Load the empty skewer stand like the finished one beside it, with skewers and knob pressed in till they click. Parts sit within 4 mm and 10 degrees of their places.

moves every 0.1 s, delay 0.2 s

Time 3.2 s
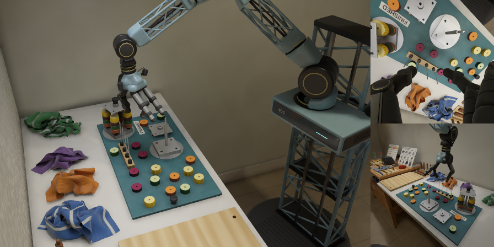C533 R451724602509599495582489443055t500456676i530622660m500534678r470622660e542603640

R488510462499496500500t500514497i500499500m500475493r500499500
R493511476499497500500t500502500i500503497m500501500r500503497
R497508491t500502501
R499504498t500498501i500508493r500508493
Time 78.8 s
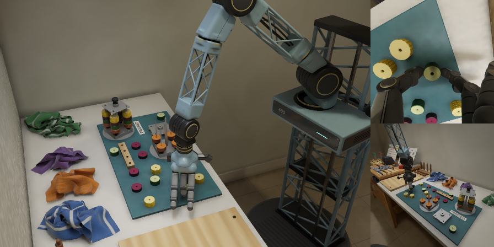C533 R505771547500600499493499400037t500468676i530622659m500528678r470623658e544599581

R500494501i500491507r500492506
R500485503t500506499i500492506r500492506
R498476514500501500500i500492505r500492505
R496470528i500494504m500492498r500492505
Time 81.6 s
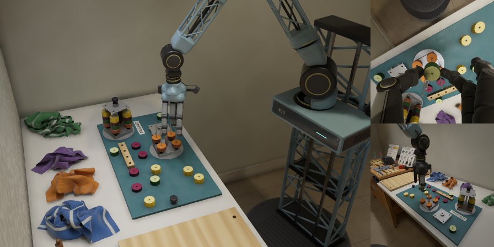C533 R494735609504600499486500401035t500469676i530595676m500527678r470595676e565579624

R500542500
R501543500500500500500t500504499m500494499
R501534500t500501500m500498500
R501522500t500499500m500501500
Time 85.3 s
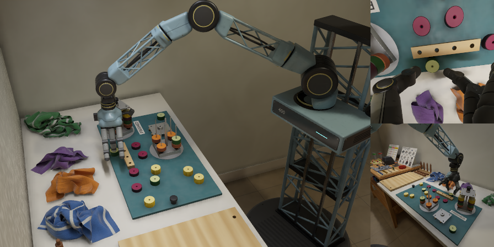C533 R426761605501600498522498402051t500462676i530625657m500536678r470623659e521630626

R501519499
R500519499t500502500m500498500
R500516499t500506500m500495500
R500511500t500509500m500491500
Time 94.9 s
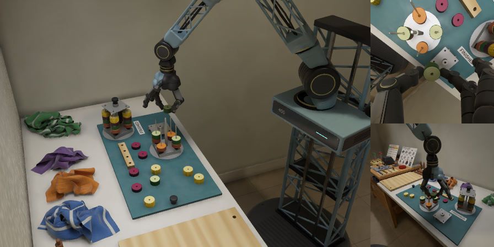C533 R485733633498600502412498548033t500470676i530595676m500526678r470600675e562580608

R505500485499503499500
R502505494499502499500
hold
hold
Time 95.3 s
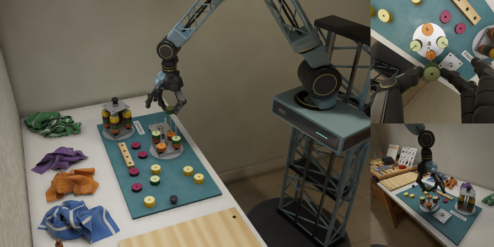C533 R487730626498600501415498553033t500470676i530594676m500526678r470600675e565578604

R500499500
R499501500
R500504499499500502500
R501508499498500503500
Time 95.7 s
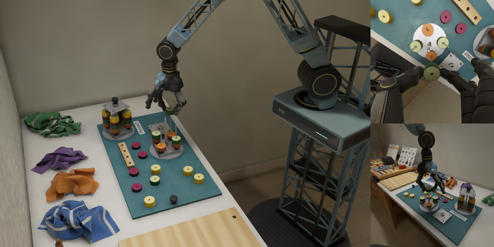C533 R487730625498600501415498553033t500470676i530594676m500526678r470600675e565578604

R501512499498500503500
R501518499
R500527500
R500536500
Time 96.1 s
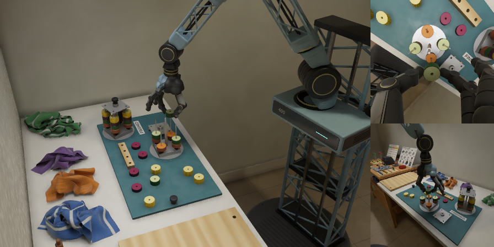C533 R487736625495600499415496553033t500470676i530594676m500526678r470600675e563579606

R500542500
R500541500t500504499m500493498
R500532500t500501500m500498500
R501521499t500499500m500501500
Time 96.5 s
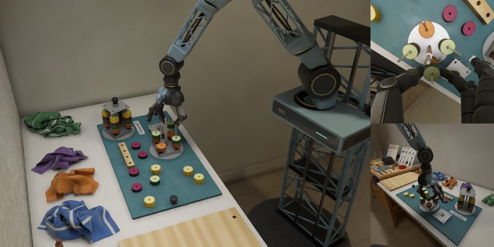C533 R487752625495600499415497553033t500470676i530594676m500526678r470600675e553587608

R500509499
Rt500499500m500501500
R500500500t500499500
Rt500497500i500502499m500503500r500502499
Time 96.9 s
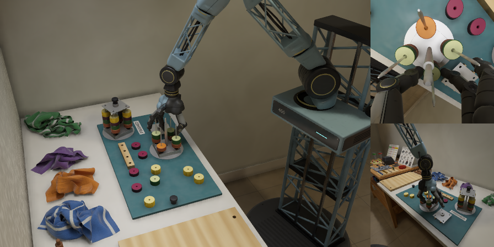C533 R487758625495600499415496553036t500468676i530594676m500528678r470600675e549590609

R500498500t500494500i500512495m500507500r500509494
R500489500500499500500i500520489r500514491
R500478500500498500500t500497500m500504500r500515490
R501464500500495499500i500516489r500515489
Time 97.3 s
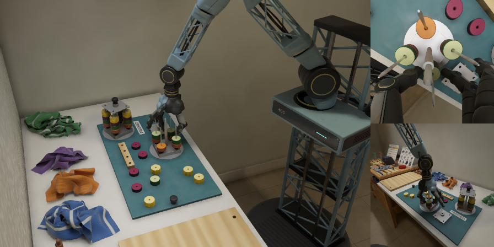C533 R487756625495600499415496553046t500464676i530605671m500533678r470607670e550589609

R500454500500493499500i500512491r500512491
R499449497500492499500i500510492r500508493
R498450492500491499500
R495465477501491499500r500502498
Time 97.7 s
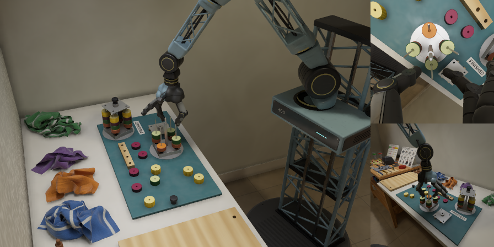C533 R487738625496600499411497545048t500463676i530621660m500534678r470622659e562580608

R491484462501491499500
R489502452501491499500
R489512450500491499500
R490517450500492500500
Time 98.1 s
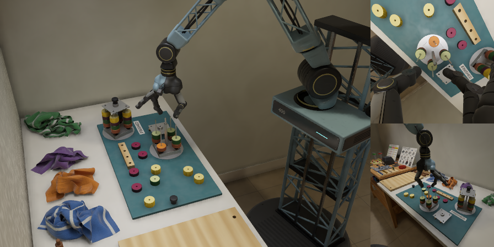C533 R484729611497600499405497533048t500463676i530624657m500535678r470625657e566577602

R490518450500492500500t500499500m500501500
R490517450500491500500
R490517451500491500500
R490517451500491500500m500501500
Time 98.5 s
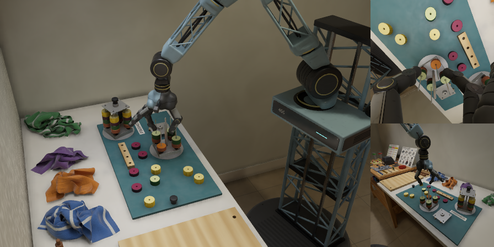C533 R480736590497600499402498520049t500463676i530624657m500535678r470625657e560582593

R489517451500491500500
R490521453500491500500
R491526456500492500500
R493532466500492500500
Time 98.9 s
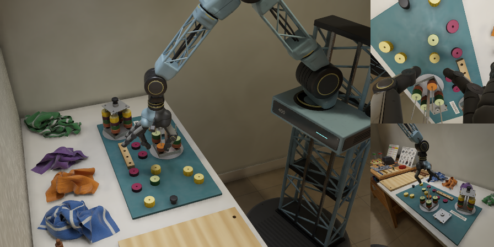C533 R476744569498600500400498507050t500462676i530624657m500536678r470625657e553589583

R496537478500492500500
R498532490500495501500
R499523497500497501500
R500511500
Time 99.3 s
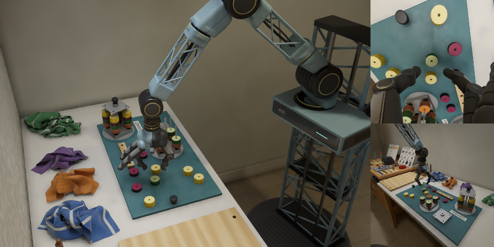C533 R474758559499600500400499497050t500462676i530624657m500536678r470625657e545599576

hold
hold
hold
R501506499
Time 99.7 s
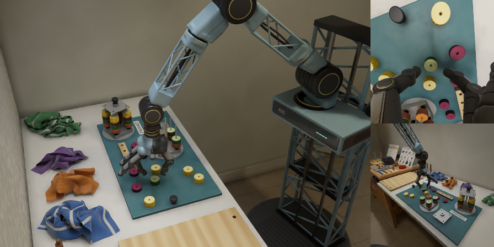C533 R474761559498600500400498496050t500462676i530624657m500536678r470625657e544601576

R502514499
R502519499
R501520500t500502500m500498500
R501516500t500505500m500494500
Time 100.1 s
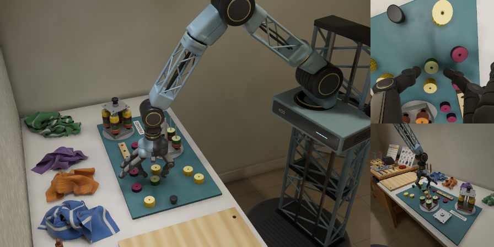C533 R474766558498600500400498496050t500462676i530624657m500536678r470625657e542604575

R500511500t500509500m500491500
Rt500503500m500499500
R501502500t500504499i500498502m500494498r500498502
Rt500507498i500493506m500490497r500493506
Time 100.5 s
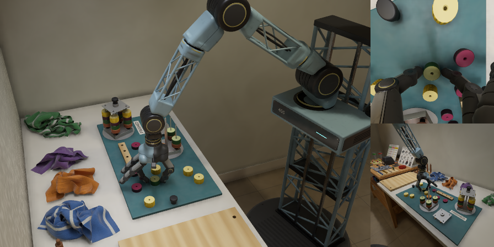C533 R474771558498600500400498496038t500468676i530624657m500529678r470625657e539607574

Rr500493506
R500498500i500492506r500492506
R500490500500501500500i500492506r500492506
R500479502i500492506r500492506
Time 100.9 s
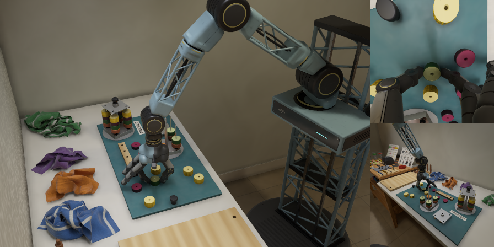C533 R475771558498600500400498496034t500470675i530617663m500527677r470618663e540607574

R501464508500503500500i500492505r500492505
R501453516500506500500i500492505r500492505
R502454527500508500500i500492505r500492505
R504460537500507500500i500492505r500492505
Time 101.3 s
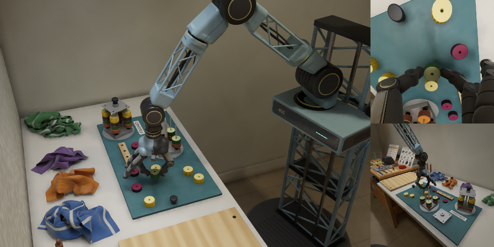C533 R475758562498600500400498501034t500470675i530607670m500527677r470608670e546598577

R504466544500507500500i500492504r500492504
R504468547500507499500
R504469547500507499500e517481527
R505469546500507499500i500497501r500496502e518482525
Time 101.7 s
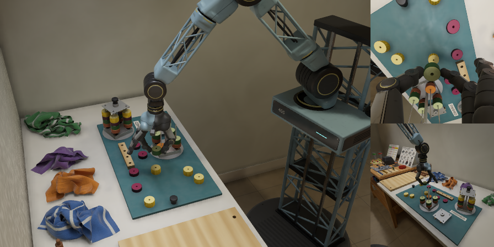C533 R476742579498600500401498511034t500470675i530598675m500527677r470598675e555587587

R505471545500507500500e517484522
R504475541501506500500
R503488531501505500500
R502500519
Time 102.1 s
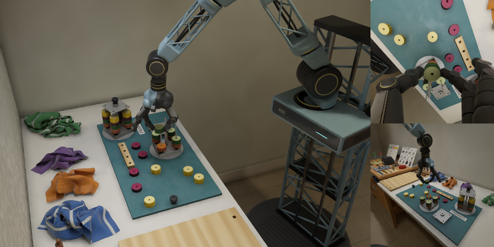C533 R478730598498600500402498521034t500470675i530595676m500527677r470595676e562580597

R501505508500501499500
hold
hold
hold
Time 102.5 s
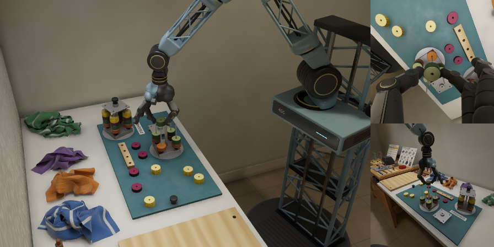C533 R478730603498600500403498524034t500470675i530595676m500527677r470594677e562580599

R500506500
R499512500
R499517500
R499519500
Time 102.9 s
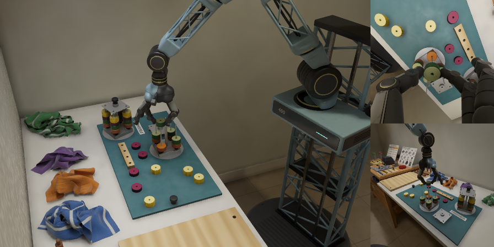C533 R479733603498600500403498524034t500470675i530595676m500527677r470594677e560581598

R501528500
R500536500
R500541500
R500538500t500504499m500495499
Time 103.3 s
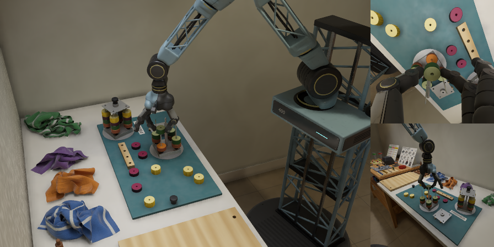C533 R478744603499600500403498524034t500470675i530595676m500527677r470594677e553587598

R501529500t500501500m500498500
R501518500t500499500m500501500
R501508500
R500502500t500499500
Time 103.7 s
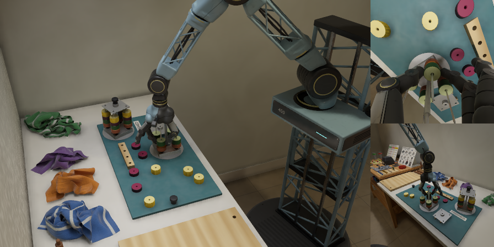C533 R478757603499600500403499524035t500470675i530595676m500528678r470594677e546594598

Rt500499500m500501500
Rt500497500m500503500
R500499499t500495500m500504500
R497498493500502500500t500496500i500504498r500504498
R494497485500504500500t500499500i500515492m500501500r500516491
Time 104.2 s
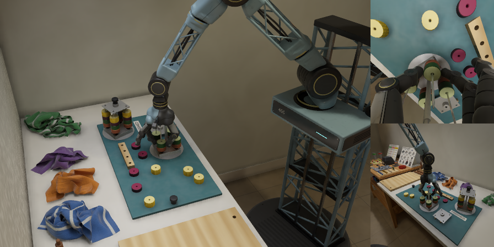C533 R478758603498600500403498524041t500467675i530595676m500531678r470594677e546594598

R488499471500506500500t500497500i500520488m500504500r500523486
R484501460501508500500t500497500i500519488r500522486
R481503454501510500500i500516489r500514490
R481503452500510500500r500508493
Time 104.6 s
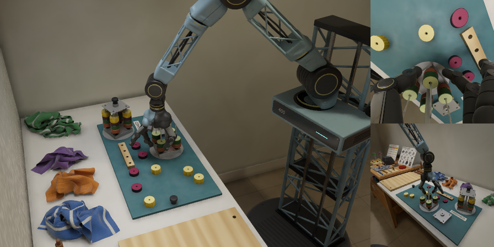C533 R474757592498600501405498532048t500463676i530613666m500535678r470615665e545596590

R481502453500510500500i500506495r500505496
R481502453500510501500
R481503452500510501500i500502498r500502498
R481502453500510501500
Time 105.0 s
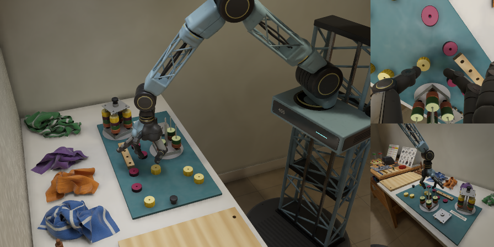C533 R466758572499600501411498546051t500462676i530622659m500536678r470624657e543602575

R482502456500509500500i500504496
R484502460500508500500
R489505472500506501500
R494508485i500504496
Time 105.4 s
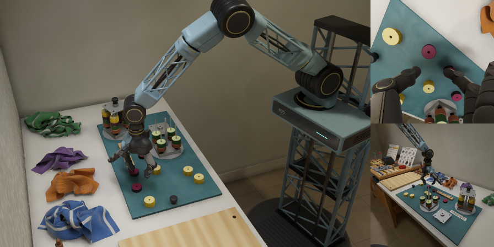C533 R459759553499600502418498558051t500462676i530622659m500536678r470624657e542610563

R498506496
R500502500499500500500
hold
R500500500
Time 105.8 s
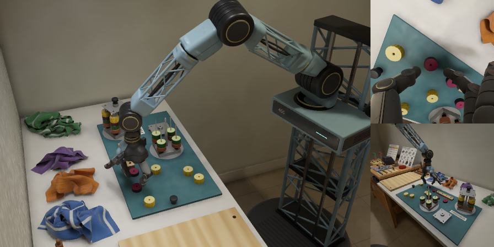C533 R457761549499600502420498560051t500462676i530622659m500536678r470624657e541613560

R500501500
R500506500
R501512500
R501518499
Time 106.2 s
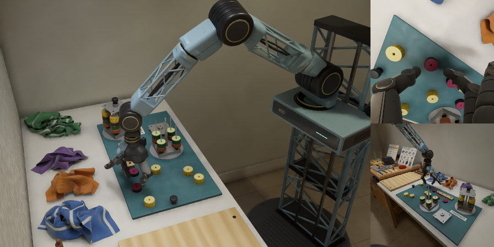C533 R457762549499600501420498560051t500462676i530622659m500536678r470624657e541613560

R501521499t500501500i500503497m500499500
R501517500t500504500m500496500
R500512500t500508500m500492500
R500505500t500510500m500490500
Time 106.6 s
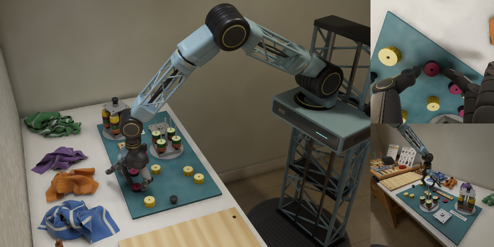C533 R458770549499600501420498560049t500463676i530621660m500535678r470624657e538618559

Rt500502500i500503497m500497500r500499501
Rt500504499i500499500m500493498r500496504
Rt500505499i500495504m500492498r500493506
R500500500t500506499i500493505m500492498r500492506
